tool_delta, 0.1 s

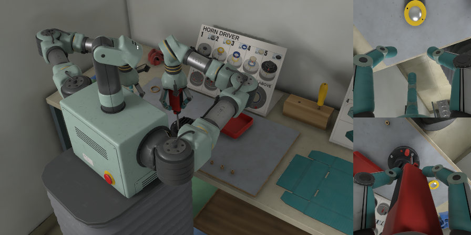R -51 967 1225, 1 100 -1, -90 1 44, 41, tips 0 -28 144, 26 13 145, -25 13 145. L -241 1041 1363, 0 100 0, 88 0 -48, 60, tips 0 38 147, 33 -19 147, -33 -19 147. Base. Camera 1986, -3 64 76, 100 5 0

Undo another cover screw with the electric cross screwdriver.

R501501507500500500485t500524488i467482479m534482479 L500500500500500500499t500500500i500500500m500500500 B500500500
